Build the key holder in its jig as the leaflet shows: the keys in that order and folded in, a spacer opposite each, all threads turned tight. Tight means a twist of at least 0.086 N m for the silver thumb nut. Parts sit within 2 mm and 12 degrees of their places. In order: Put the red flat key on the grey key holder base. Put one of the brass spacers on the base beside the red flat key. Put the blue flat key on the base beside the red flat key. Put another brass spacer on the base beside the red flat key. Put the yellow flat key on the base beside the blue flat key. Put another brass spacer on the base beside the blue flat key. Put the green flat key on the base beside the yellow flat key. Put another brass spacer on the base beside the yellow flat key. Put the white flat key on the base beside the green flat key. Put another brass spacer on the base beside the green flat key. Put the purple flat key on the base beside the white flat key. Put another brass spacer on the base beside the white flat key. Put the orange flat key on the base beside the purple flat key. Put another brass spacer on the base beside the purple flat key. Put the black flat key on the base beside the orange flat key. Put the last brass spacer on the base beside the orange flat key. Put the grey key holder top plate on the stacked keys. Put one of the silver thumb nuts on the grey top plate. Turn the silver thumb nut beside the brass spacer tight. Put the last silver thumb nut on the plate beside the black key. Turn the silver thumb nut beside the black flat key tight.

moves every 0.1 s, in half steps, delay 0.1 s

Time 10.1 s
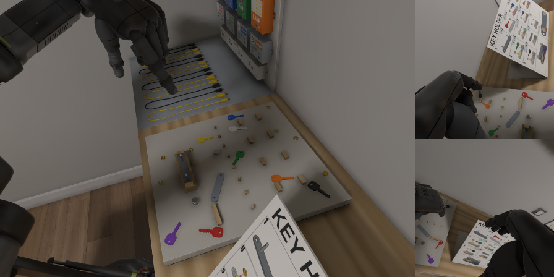C545 R453503303501600500600499500096t515488623i521606624m504606625r487607622l472604602e437483230 L470546335501600500418501557072t515512623i515394624m506456574r490460566l479461560e425531416

R501456496e501460503 L501456496e506468496
R501454498e503460503 L499456497501500503500e508470494
R501460498499500502500e505460504 L499458497e508472494
R501468498e506464500 L501468498e505478498
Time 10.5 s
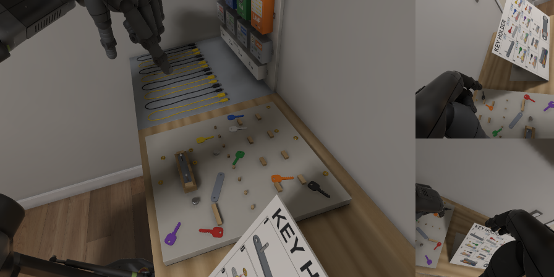C545 R453495303500600500600500500096t515488623i521606624m504606625r487607622l472604602e437475230 L470538335500600500418500557072t515512623i515394624m506456574r490460566l479461560e427525415

R501482498e506480500 L501480498e507494498
Re506494502 Le505506498
hold
R497496497
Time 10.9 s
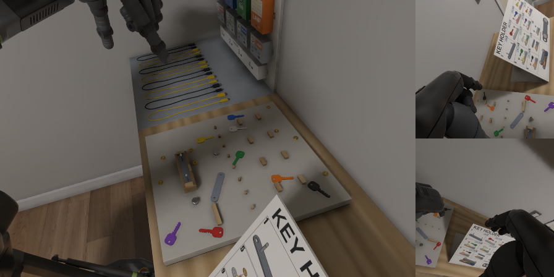C545 R453493303500600499600500500096t515488623i521606624m504606625r487607622l472604602e438473230 L471536335500600500418500557072t515512623i515394624m506456574r490460566l479461560e428524415

hold
hold
hold
B503507501
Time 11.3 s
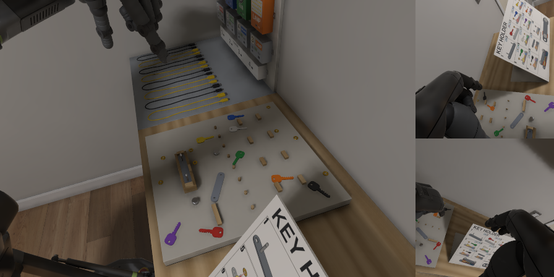C545 R453493303500600499600500500096t515488623i521606624m504606625r487607622l472604602e438473230 L471536335500600500418500557072t515512623i515394624m506456574r490460566l479461560e428524415

L499498497 B508517501
B511525502
B511523502
B506513501
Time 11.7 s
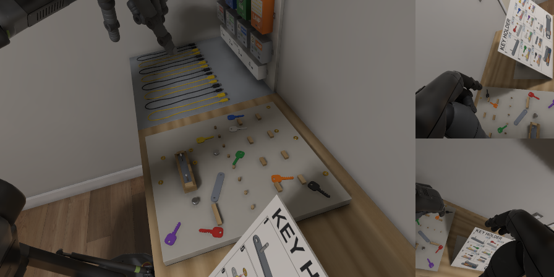C545 R456493310500600500600500500096t515488623i521606624m504606625r487607622l472604602e441473236 L473536342500600501418500557072t515512623i515394624m506456574r490460566l479461560e430524421

hold
hold
hold
hold
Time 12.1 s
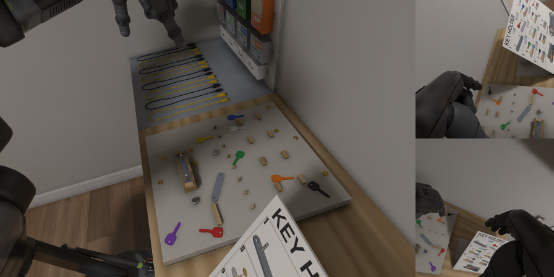C545 R457493312500600500600500500096t515488623i521606624m504606625r487607622l472604602e443473238 L474536344500600500418500557072t515512623i515394624m506456574r490460566l479461560e433524424

hold
hold
hold
hold
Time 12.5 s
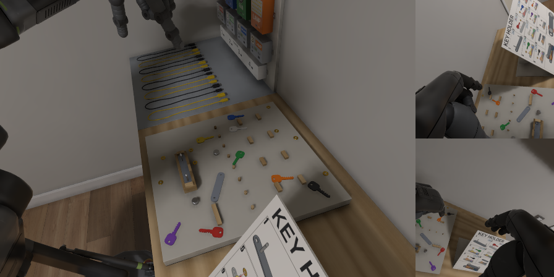C545 R457493313500600499600500500096t515488623i521606624m504606625r487607622l472604602e443473239 L475536345500600500418500557072t515512623i515394624m506456574r490460566l479461560e432524424

hold
hold
L497498497
Ri499500500m500495500r500499500
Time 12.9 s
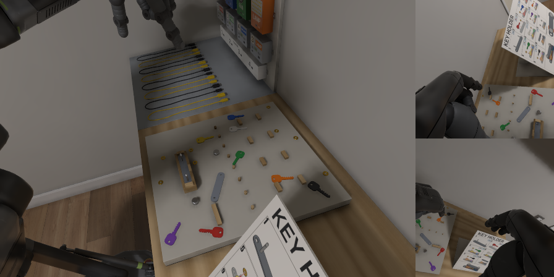C545 R457493312500600500600500500096t515488623i521606624m504606625r487607622l472604602e443473239 L475536344500600500418500557072t515512623i515394624m506456574r490460566l479461560e432524424

Ri497500500m500471496r500482501l500495503
Ri495500500m501447477r501452490l503467506
R499498497m502448460r502438461l507440489
Ri497500500m502469456r502457449l507443460
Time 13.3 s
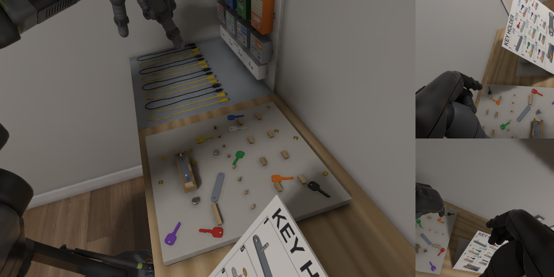C545 R457493313500600499600500500081t515488623i517605624m505563612r488570618l474582609e443473239 L475536345500600500418500557072t515512623i515394624m506456574r490460566l479461560e432524424

Rm501490472r501483462l502471455
Rm500499489r501498481l500496471
Rm500500496l500502489
Rt500502501i500494502r500500495l501500496 Lt500498501i500502501
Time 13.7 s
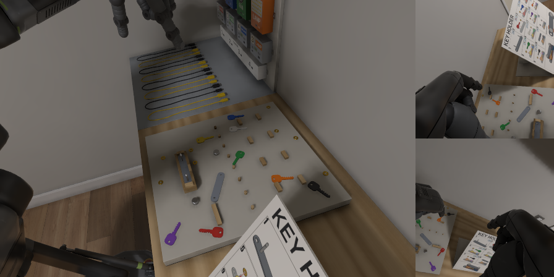C545 R457493313500600500600500500072t515488623i515605624m506544576r490540569l478539563e443473239 L475536345500600500418500557072t515512623i515394624m506456574r490460566l479461560e432524424

Rt500507501i500488501 L500508494t500493502i500507502
Rt500512501i500485500 L505520487500502500500t500488501i500512501
Rt500514501i500489496 L509544475t500487501i500512501
Ri500490488 L511566468500504500500i499508498
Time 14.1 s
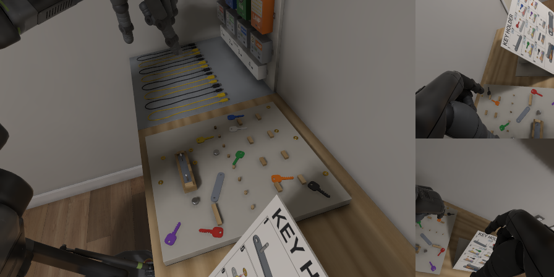C545 R457493313500600499600500500056t515496624i515590625m506544574r490540566l479539560e443473240 L475539344500600500418500557058t515504625i515406626m506456574r490460566l479461560e432525424

Ri501489484 L516582461500506500500i499509490
Rt500501497i501490487 L518590460500506500500i500511483
Rt500504493i501490494 L519590458499506497500t500500497i501510485
Rt500510485i501490498 L517592457499506497500t500495492i502509491
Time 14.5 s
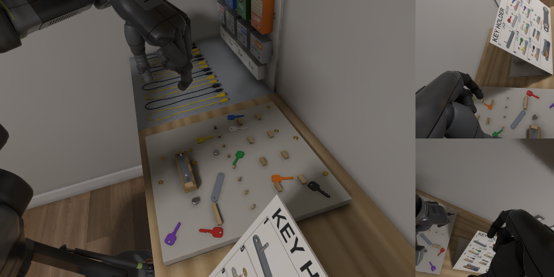C545 R457493313500600499600500500040t515505624i516576608m506544574r490540566l479539560e443473239 L479555337499600500420499560043t515496625i515420613m506456574r490460566l479461560e435532422

Rt500511484i500494500 L517592457501506498500t500490484i501509497
Rt501510488i501495500 L517592457500506500500t501489484i501506499e521538476
Rt501509495i500497500 L517592457500506500500t501490489i501504500
Rt501510499 L517590457500506500500t501490495i500502500
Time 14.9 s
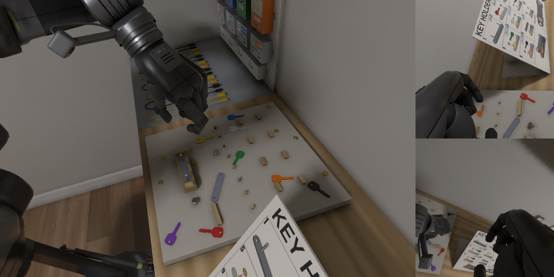C545 R457493313500600499600500500023t516518607i517568608m506544574r490540566l479539560e443473240 L482573329500600500423500563026t516485609i517430607m506456574r490460566l479461560e439540418

Rt500503500i500498499l500500499 L517590457499506497500t500496500
Rt501506498i502490496m500500498r500501498l500501498 L519590458499506497500t500493498i501509497m500500498r500500498l500500498
Rt500501499i500499500m500500501r500501500l501500500 L517592457500506500500t500499500i500500501m500500501r500500499l500500499
Rt501503500m500500501r500500501l501500501 L517590457500506500500t501498499i500499500m500500501
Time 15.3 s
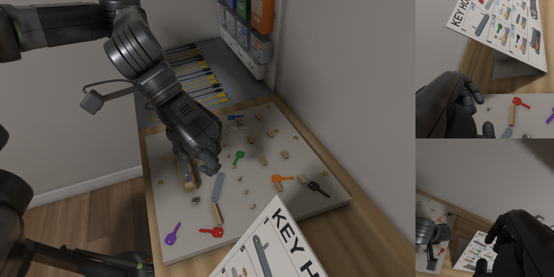C545 R457493313500600499600500500011t517527606i518561606m506544573r490540565l479539559e443473240 L487593320500600500426500567014t516476606i518436606m506457573r490460565l478461559e443552411

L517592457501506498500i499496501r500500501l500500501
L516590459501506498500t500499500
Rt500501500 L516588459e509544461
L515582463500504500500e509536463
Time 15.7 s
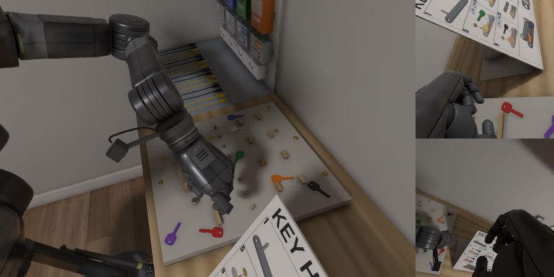C545 R458493313500600499600500500012t518528606i517565608m506544574r490540566l479539560e443473240 L490609313500600500428500569016t517475606i517432607m506457574r490460566l478461560e445559405

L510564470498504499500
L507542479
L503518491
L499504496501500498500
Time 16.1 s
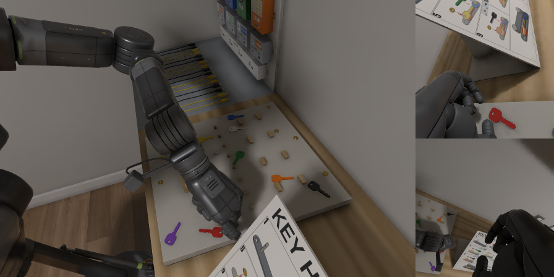C545 R458493313500600499600500500011t518529606i517565608m506544574r490540566l479539560e443472240 L492621308500600500430500571016t517475606i517432607m506457574r490460566l478461560e447566398

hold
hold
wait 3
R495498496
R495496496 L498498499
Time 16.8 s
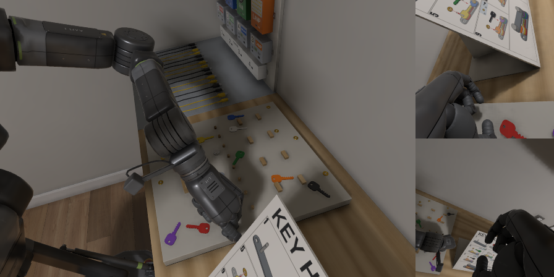C545 R458493313500600499600500500011t518529606i517565608m506544574r490540566l479539560e443472240 L492621308500600500430500571016t517475606i517432607m506457574r490460566l478461560e447566398

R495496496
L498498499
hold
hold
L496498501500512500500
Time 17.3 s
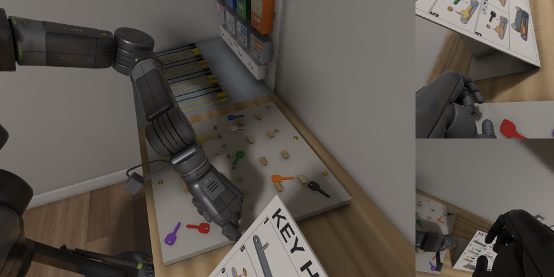C545 R457493312500600500600500500011t518529606i517565608m506544574r490540566l479539560e443472239 L492621308500600500430500571016t517475606i517432607m506457574r490460566l478461560e446566398

L491496501500528500500
L486496504500554500500
L480496504500574500500
L478498507500584500500e518456504
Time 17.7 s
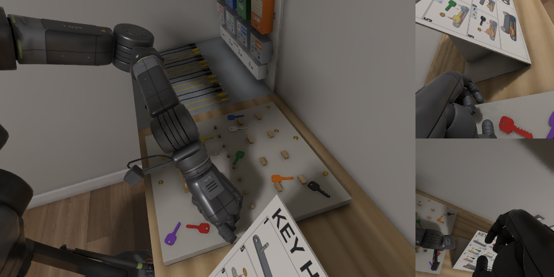C545 R457493312500600500600500500011t518529606i517565608m506544574r490540566l479539560e443472239 L491621308500600500443500582016t517475606i517432607m506457574r490460566l478461560e447563400

L477498507500586500500
L482498504500574500500
L483500500500554500500
L489498501498530499500
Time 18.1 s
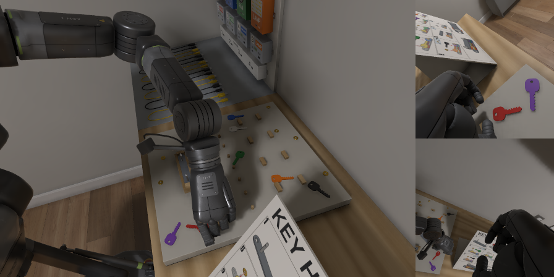C545 R457493312500600499600500500011t518529606i517565608m506544574r490540566l479539560e443472239 L487621310500600500493500600016t517475606i517432607m506457574r490460566l478461560e450557399

L492498499500514500500
hold
hold
hold
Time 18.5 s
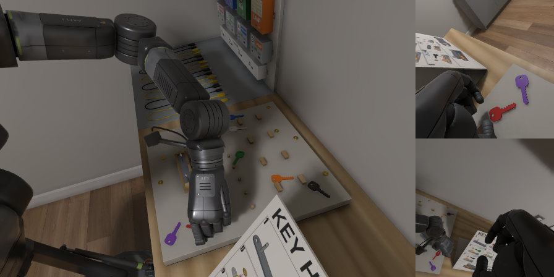C545 R457493312500600499600500500011t518529606i517565608m506544574r490540566l479539560e443472239 L486621310500600500507500600016t517475606i517432607m506457574r490460566l478461560e450558398

L499500497
L499504497500498500500
L498508499500496500500
L498510499500494500500
L498512499500494500500
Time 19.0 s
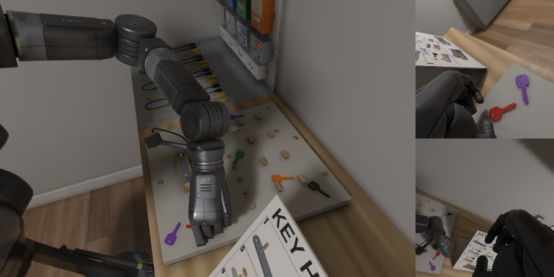C545 R457493312500600499600500500011t518529606i517565608m506544574r490540566l479539560e443472239 L486622310500600500506500600016t517475606i517432607m506457574r490460566l478461560e450559398

L496512499
L496512499
L499510497
L499510497
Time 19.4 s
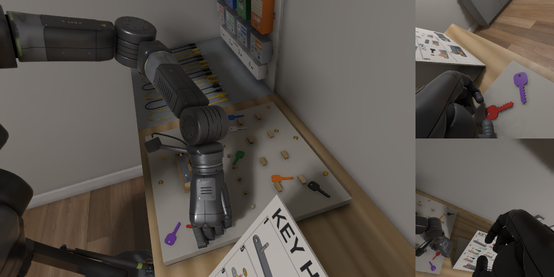C545 R457493312500600499600500500011t518529606i517565608m506544574r490540566l479539560e443472239 L486625310500600500503500600016t517475606i517432607m506457574r490460566l478461560e450560398

L499510497
L498510499
L498508499
hold
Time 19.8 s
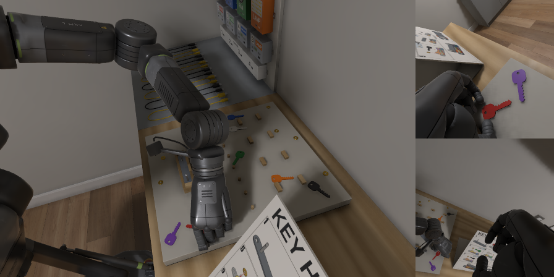C545 R457493312500600499600500500011t518529606i517565608m506544574r490540566l479539560e443472239 L486628310500600500503500600016t517475606i517432607m506457574r490460566l478461560e450561397

L498498499
Li500499501
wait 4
Lt501498500i500502500
Lt500495500i500505500
hold
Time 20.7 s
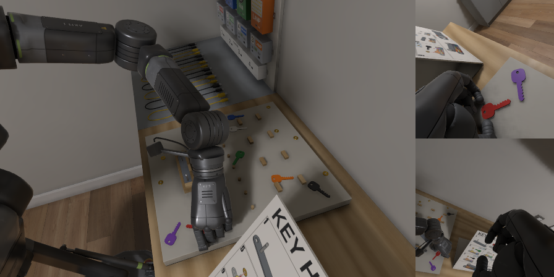C545 R457493312500600499600500500011t518529606i517565608m506544574r490540566l479539560e443472239 L486628310500600500503500600015t517475606i517432608m506457574r490460566l478461560e449561397

Lt500497500i500505500
Lt501498500i501505500
Li501505500
Lt500498500i500505500
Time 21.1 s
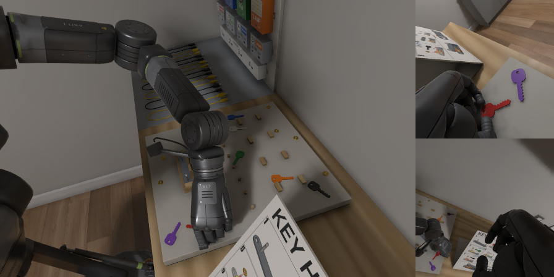C545 R457493312500600500600500500011t518529606i517565608m506544574r490540566l479539560e443472239 L486628310500600500503500600008t517470606i518437608m506457574r490460566l478461560e450561397

Lt500500499i500501499m500500499
Lt500497498i501503498m500500497r500500498l501500498
Lt500495497i501505497r500500497
L498500499m500500497l501499497
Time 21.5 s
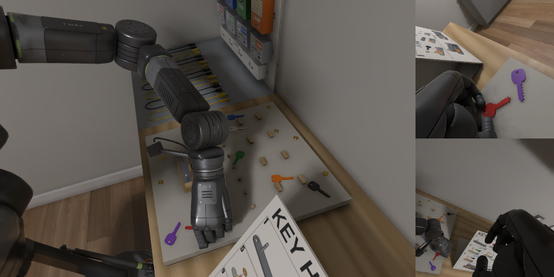C545 R457493312500600499600500500011t518529606i517565608m506544574r490540566l479539560e443472239 L486628310500600500503500600007t518470606i518438608m506456572r490460565l479461559e450561397

Lt500494497i501507497m500500497r500500497
Lm500500497r500500497l501500498
Lm500500497r500500497l500500498
hold
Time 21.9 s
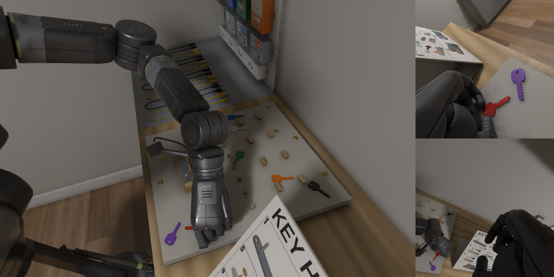C545 R457493312500600499600500500011t518529606i517565608m506544574r490540566l479539560e443472239 L486628310500600500503500600007t518469606i518438608m506456568r490460561l479460555e449561397

Lm500500497r500500497l500500498
hold
Lm500500497r500499497l500499498
hold
hold
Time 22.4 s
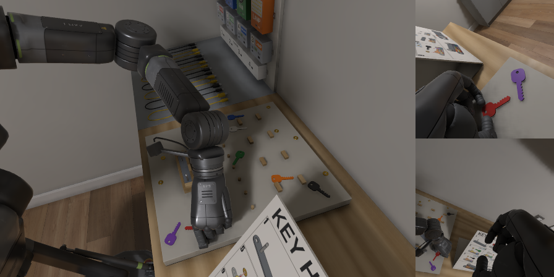C545 R457493312500600499600500500011t518529606i517565608m506544574r490540566l479539560e443472239 L486628310500600500503500600007t518469606i518438608m506456565r490460558l478459553e449561397

L497478501500496500500m500499498r500499499l500499498
L495456509500490500500
L493428527501468498500
L484420547500444500500m500499500r499499499
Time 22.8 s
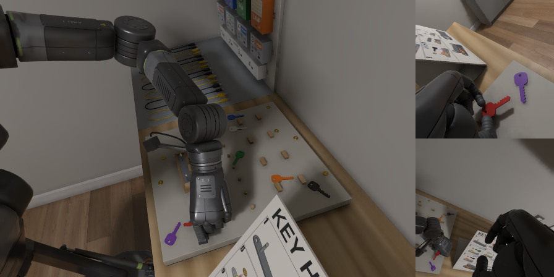C545 R457493312500600500600500500011t518529606i517565608m506544574r490540566l479539560e443472239 L486623311500600500499500600007t518469606i518438608m506455563r490459557l478458551e449560399

L476436568500420500500e433488585
L470466581500406500500e405536579
L470488591500394500500e396552568
L473494596500386500500
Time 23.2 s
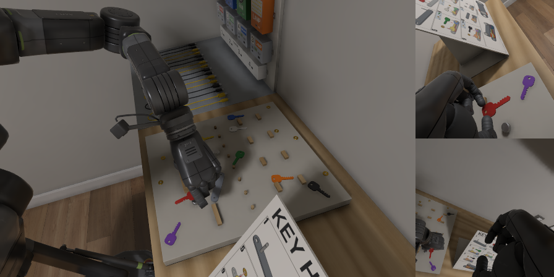C545 R457493313500600500600500500011t518529606i517565608m506544574r490540566l479539560e443472239 L481613325500600500449500586008t518469606i518438608m506455563r490458556l478458551e438558414

L472498598500384500500
L471498596500384500500
L472500594500388500500
L473500590502392501500
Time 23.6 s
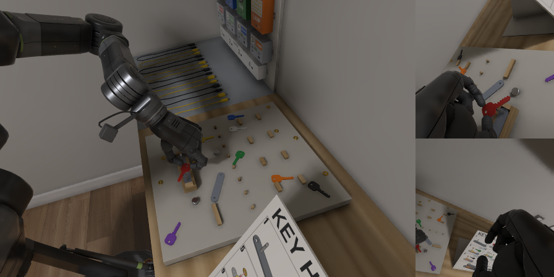C545 R457492312500600500600500500011t518529606i517565608m506544574r490540566l479539560e443472239 L476612344500600499404501527008t518469606i518438608m506455563r490458556l478458551e421563423

L478500571502414501500
L486500548502442501500
L493502525502468501500
hold
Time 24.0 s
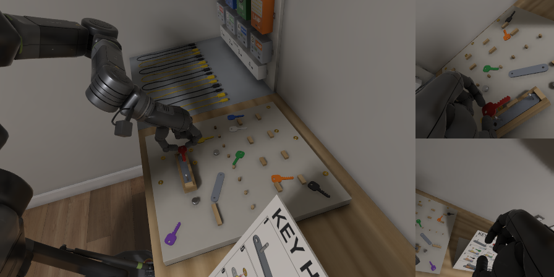C545 R457492312500600499600500500011t518529606i517565608m506544574r490540566l479539560e443472239 L472612357501600499403501476008t518469606i518438608m506455563r490458556l478458551e416566424

hold
hold
L499498497
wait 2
L499498496
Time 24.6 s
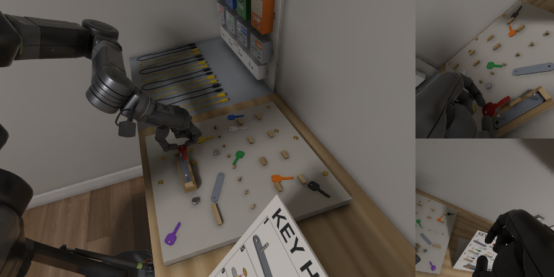C545 R457492312500600499600500500011t518529606i517565608m506544574r490540566l479539560e443472239 L472612358501600500404501473008t518469606i518438608m506455563r490458556l478458551e417566424

hold
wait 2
L499500497
L496502492
L493504489e506500496
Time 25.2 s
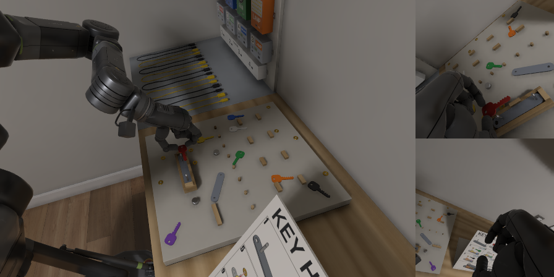C545 R457492312500600499600500500011t518529606i517565608m506544574r490540566l479539560e443472239 L472613357501600500404501473008t518469606i518438608m506455563r490458556l478458551e417567423

L494504487
L496504488
L494504487499500502500
L494506492
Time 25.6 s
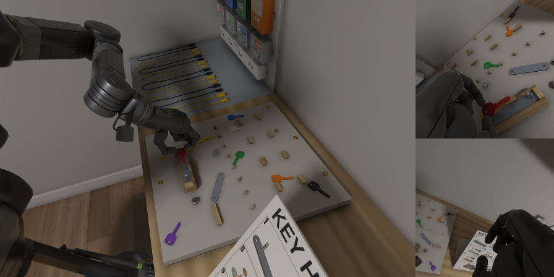C545 R457492312500600499600500500011t518529606i517565608m506544574r490540566l479539560e443472239 L471614355501600500404501473008t518469606i518438608m506455563r490458556l478458551e418567422

L498508495
L499508497
L499504497
L499502497
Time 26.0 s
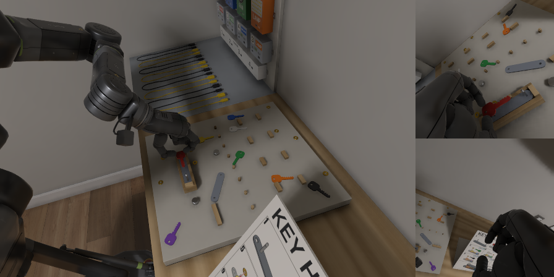C545 R457493312500600499600500500011t518529606i517565608m506544574r490540566l479539560e443472239 L471615355500600500404500473008t518469606i518438608m506455563r490458556l478458551e418568422

L501502498
L500502500494500498500
L498502499487500495500
L497502501479500493500
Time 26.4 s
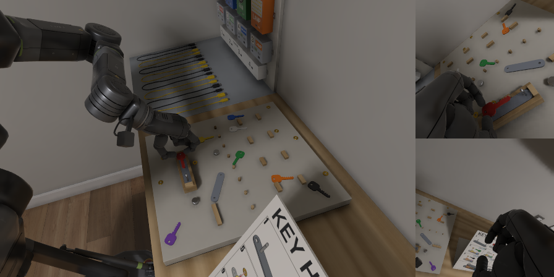C545 R457493312500600499600500500011t518529606i517565608m506544574r490540566l479539560e443472239 L471616354500600498404500473008t518469606i518438608m506455563r490458556l478458551e417568422

L497502501477500494500
L497502501484500497500
L500502500492500497500
L501504496t499495498r500499500
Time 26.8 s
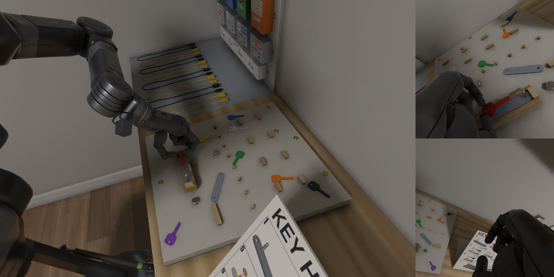C545 R457492313500600499600500500011t518529606i517565608m506544574r490540566l479539560e443472239 L470617355504599486404500473008t518469606i518438608m506455563r490458556l478458551e411565427

hold
L499502496508500503500
L499502497517500506500
L499504496518500504500
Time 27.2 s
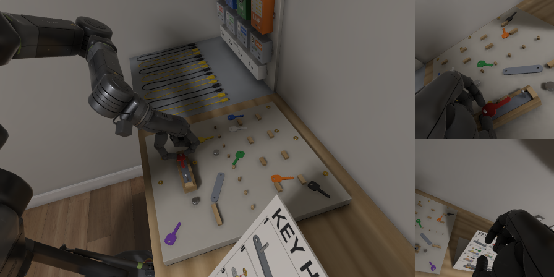C545 R457492312500600499600500500011t518529606i517565608m506544574r490540566l479539560e443472239 L471618354504599486404500473008t518469607i518438608m506455563r490457556l478458551e411566426

L501508496514500503500
L501510498510500501500
L499512497508500503500
L499510497506500502500
